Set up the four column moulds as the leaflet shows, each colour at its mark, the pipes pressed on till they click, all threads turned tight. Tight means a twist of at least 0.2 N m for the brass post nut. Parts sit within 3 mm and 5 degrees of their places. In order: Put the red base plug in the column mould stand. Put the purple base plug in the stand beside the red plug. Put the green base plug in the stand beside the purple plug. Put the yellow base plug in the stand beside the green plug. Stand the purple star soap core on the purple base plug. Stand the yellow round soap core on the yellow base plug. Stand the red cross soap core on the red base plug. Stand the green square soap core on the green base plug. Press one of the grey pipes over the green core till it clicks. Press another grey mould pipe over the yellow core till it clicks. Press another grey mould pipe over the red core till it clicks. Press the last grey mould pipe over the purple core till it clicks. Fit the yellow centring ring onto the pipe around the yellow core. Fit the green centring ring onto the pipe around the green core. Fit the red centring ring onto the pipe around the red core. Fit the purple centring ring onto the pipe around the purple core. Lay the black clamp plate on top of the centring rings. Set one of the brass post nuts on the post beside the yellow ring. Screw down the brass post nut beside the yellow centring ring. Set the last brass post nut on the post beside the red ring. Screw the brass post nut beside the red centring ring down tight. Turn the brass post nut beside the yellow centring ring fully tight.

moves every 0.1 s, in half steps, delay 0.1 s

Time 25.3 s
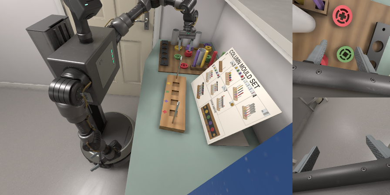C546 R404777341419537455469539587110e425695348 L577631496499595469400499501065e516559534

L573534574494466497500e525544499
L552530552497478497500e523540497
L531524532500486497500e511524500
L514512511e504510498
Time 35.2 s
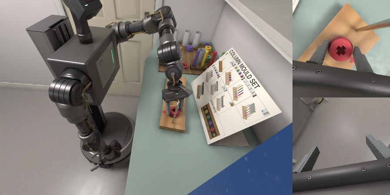C546 R404777341419537455469539587110e425695348 L539639361511594468405500468057e524561444

L510458521500496500500
L528456549499490501500
L543454577497484500500
L558452602499478499500e514464596
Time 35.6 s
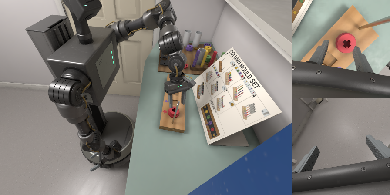C546 R404777341419537455469538587110e425695348 L544630370513594467407500462057e526556454

L561452613499474499500e510464600
L564454618499470499500e506470605
L563458620497468497503
L560462623497464497500
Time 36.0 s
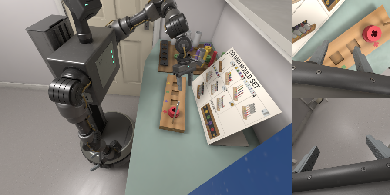C546 R404777341419537455469539587110e425695348 L557621394521593469417500444057e527550475

L555466626497464497500
L549472632497462497500
L542478633499460499500
L535486638499458499500e479494595
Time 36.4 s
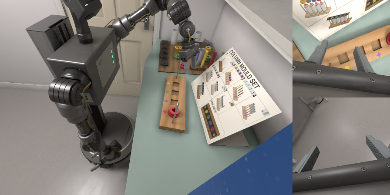C546 R404777341419537455469539587110e425695348 L567615420530592474435499424060e526548496

L529490638498458496503e474496594
L524496638498458496500e473502593
L522502642498456496500e464496587
L524508641498458496500e461498579
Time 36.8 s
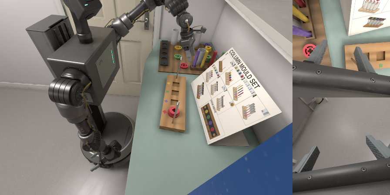C546 R404777341419537455469539587110e425695348 L573614449539590483461499408063e520548516

L525512639501458496500e465508575
L529516638501458496500e475520567
L535518638501458496500e478526564
L538522635501460496500e480530559
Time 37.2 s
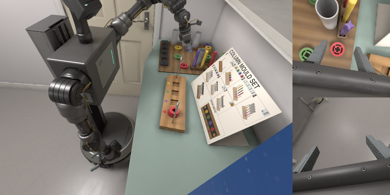C546 R404777341419537455469539587110e425695348 L580617481546589497493500400063e514551531

L539524636501462496500e483532550
L542526633501464496500e484532546
L545530633501466496500e490534540
L545536630501468496500e494538536
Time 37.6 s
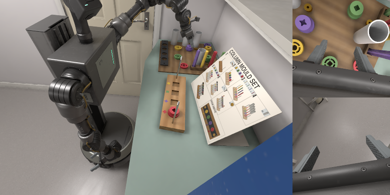C546 R404777341419537455469539587110e425695348 L588622505547588507515500401063e511558541

L543542626501470496500e497538530
L539550613503476497500e499538524
L532554594503480497500e503536517
L521548559501488499500
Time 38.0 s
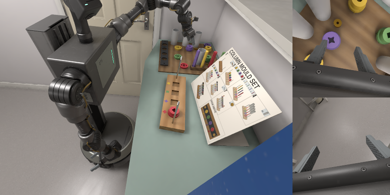C546 R404777341419537455469539587110e425695348 L596634530546587517534500406063e510566546

L511536527501494499500
L504520507
hold
hold
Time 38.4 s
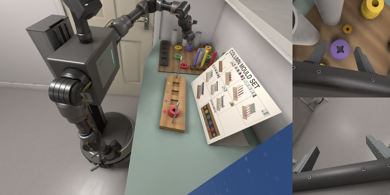C546 R404777341419537455469539587110e425695348 L597637532546587518535500406063e511569547

hold
hold
hold
L499498499
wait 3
L501512499499498499500
L501524499499496499500e506526505
L500530500
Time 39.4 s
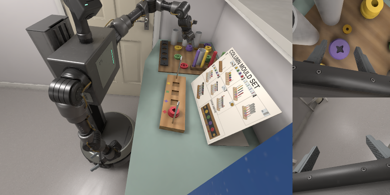C546 R404777341419537455469539587110e425695348 L597639532547587518537500407063e512571547

L499528501
L500518500
hold
L501502499
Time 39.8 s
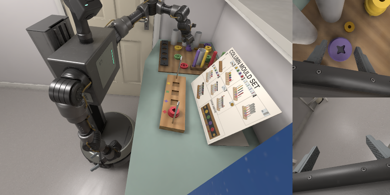C546 R404777341419537455469539587110e425695348 L597643532547587518537500407063e512574548

hold
L500500500500500500481
hold
hold
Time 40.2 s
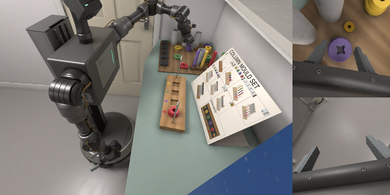C546 R404777341419537455469539587110e425695348 L597644532547586518537500407063e512574548

hold
hold
L499500499500500500494
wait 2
L500500500
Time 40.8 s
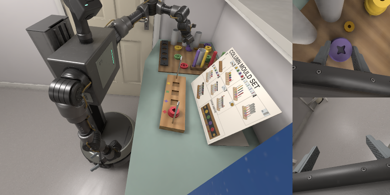C546 R404777341419537455469539587110e425695348 L597644532547586518537500407047e512574548

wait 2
L500486500
L499468499
L495448487500504500500
L485440472500508500500
L470442439500514500500
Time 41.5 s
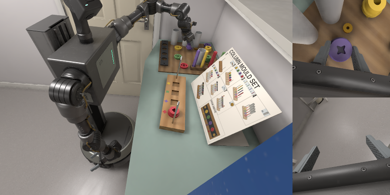C546 R404777341419537455469539587110e425695348 L596636531547586517535499406047e511570547

L452452408500520500500
L442468387501526501500e494470492
L439476379500530500500e497466486
L441480373499534501500e498456476
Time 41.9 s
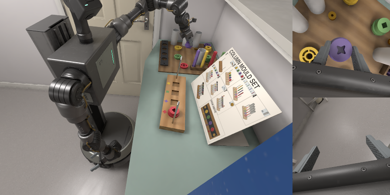C546 R404777341419537455469538587110e425694348 L586628512550586511521500402047e509564546

L447480370499538501500e503454465
L457474365499540501500e511456456
L469466364499542501500e518462449
L483458366499544501500e522464441
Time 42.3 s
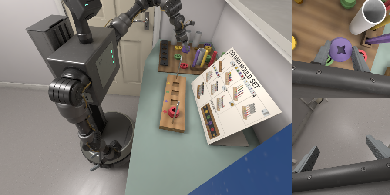C546 R404777341419537455469539587110e425695348 L576623485550586497495500400047e511555537

L495452363499546501500e524466434
L499452364500546500500e525468430
L498456363500546500500e526472426
L489470363500546500500e526478429
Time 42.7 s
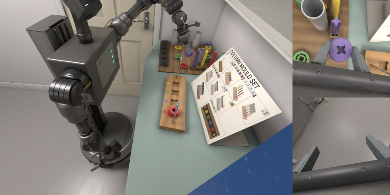C546 R404777341419537455469539587110e425695348 L575613458546587482463500407047e516548523

L476484362497546500500e525486427
L464496364497544500500
L452506367500544500500
L444516370500544500500
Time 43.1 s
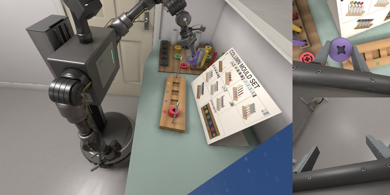C546 R404777341419537455469539587110e425695348 L569611430538587468436499423047e521546507

L440524374499542499500
L437532377497540500500e522508422
L436536382499536501500
L436544384500534500500
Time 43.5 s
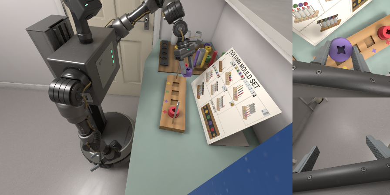C546 R404777341419537455469539587110e425695348 L557616404527587458417500445047e526547491

L439554390500532500500
L448564407500526500500
L461568428497520500500
L476562458497514500500
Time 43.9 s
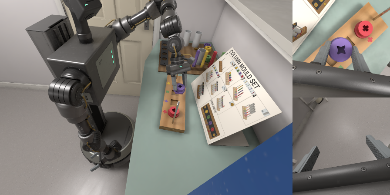C546 R404777341419537455469539587110e425695348 L544629381517587453406500465047e530555474

L491544483500508500500
L497522497
hold
hold
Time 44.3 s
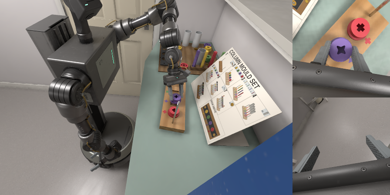C546 R404777341419537455469539587110e425695348 L543636379515587453405500468047e532559472

hold
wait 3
L501498501
hold
L501500501
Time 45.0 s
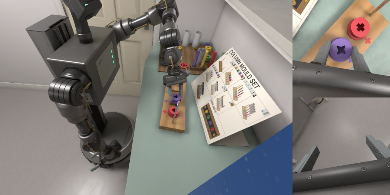C546 R404777341419537455469539587110e425695348 L543635379516587453405500468047e532559472

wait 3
L499500501
L497504500499500499500
L497508500
L497510500
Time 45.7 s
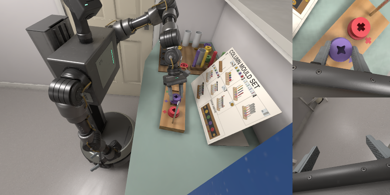C546 R404777341419537455469539587110e425695348 L543636379516586452405500468047e532559472

L497510500
L497512500
L500512500e501504499
L500512500e501504499
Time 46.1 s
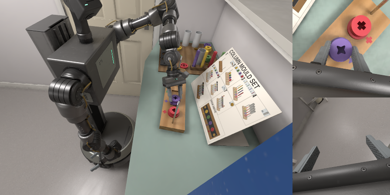C546 R404777341419537455469539587110e425695348 L543638379516586452405500468047e533560472

L500510500e501504501
L500508500e501502501
L500506500
hold
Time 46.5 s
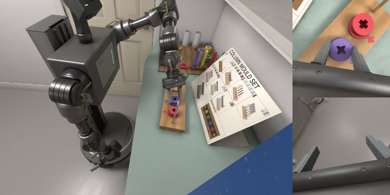C546 R404777341419537455469539587110e425695348 L543640379516586452405500468047e533561471

hold
L500500500
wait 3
L500500500500500500510
hold
hold
